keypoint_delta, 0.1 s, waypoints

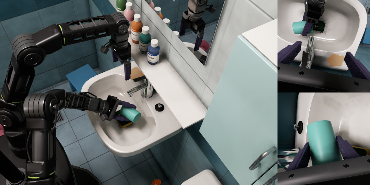R -28 1191 721, 81 57 13, -41 72 -56, 64. L -68 961 818, 0 100 0, -48 0 87, 110. Camera 2028, 1 81 58, 100 -1 0

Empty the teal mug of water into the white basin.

R499499507492511501508488497 L500500500500500500500500500
